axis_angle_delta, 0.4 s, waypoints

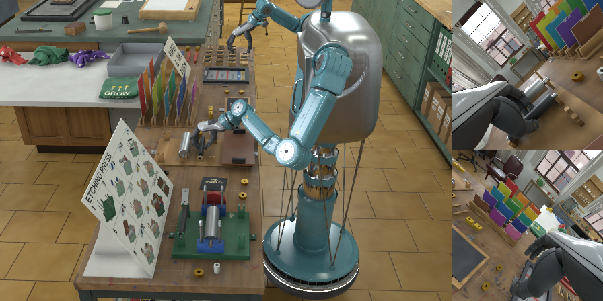R 352 -417 209, 0 0 -100, 100 0 0, 60, tips 15 10 124, 21 84 125, 4 85 125. L 492 134 28, 28 0 -96, -96 0 -28, 15, tips 15 -32 124, 24 -61 125, 6 -61 125. Base. Camera 353 1636 949, 3 -85 -53, -100 -3 0

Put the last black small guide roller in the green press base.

right position: 0.0 0.0 0.0; thumb: 0.0 0.0 0.0; index: 0.0 0.0 0.0; middle: 0.0 0.0 0.0
left position: -0.9 2.8 6.5; rotation: -0.21 -0.85 0.48 0.1; gripper: 0.0; thumb: 0.2 -1.8 -0.6; index: -0.1 0.8 -0.3; middle: -0.1 1.0 -0.4
base: 0.0 0.0 0.0
